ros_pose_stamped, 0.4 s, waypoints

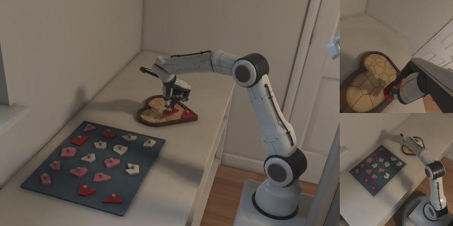R 598 -375 860, 2 -1 -100, -26 -97 1, 0, tips 21 50 177, 23 80 179, 9 63 92, -15 60 81, -31 59 74. Base. Camera 157 1191 1775, 24 -83 -50, -95 -31 7
pose: {position: {x: 0.5977, y: -0.3755, z: 0.8601}, orientation: {x: 0.991, y: -0.132, z: 0.011, w: 0.005}}
gripper: {position: 0.0005}
thumb: {thumb_x: 0.0214, thumb_y: 0.0502, thumb_z: 0.1769}
index: {index_x: 0.0226, index_y: 0.0805, index_z: 0.1790}
middle: {middle_x: 0.0091, middle_y: 0.0634, middle_z: 0.0917}
ring: {ring_x: -0.0146, ring_y: 0.0598, ring_z: 0.0812}
little: {little_x: -0.0312, little_y: 0.0587, little_z: 0.0740}
base: {forward: 0.0000, left: 0.0000, turn_left: 0.000}

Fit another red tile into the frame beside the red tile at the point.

pose: {position: {x: 0.5972, y: -0.4395, z: 0.8596}, orientation: {x: 0.959, y: -0.282, z: 0.011, w: 0.007}}
gripper: {position: 0.0000}
thumb: {thumb_x: 0.0223, thumb_y: 0.0580, thumb_z: 0.1749}
index: {index_x: 0.0238, index_y: 0.0726, index_z: 0.1767}
middle: {middle_x: 0.0090, middle_y: 0.0633, middle_z: 0.0913}
ring: {ring_x: -0.0149, ring_y: 0.0601, ring_z: 0.0809}
little: {little_x: -0.0303, little_y: 0.0587, little_z: 0.0746}
base: {forward: -0.0001, left: 0.0000, turn_left: 0.000}
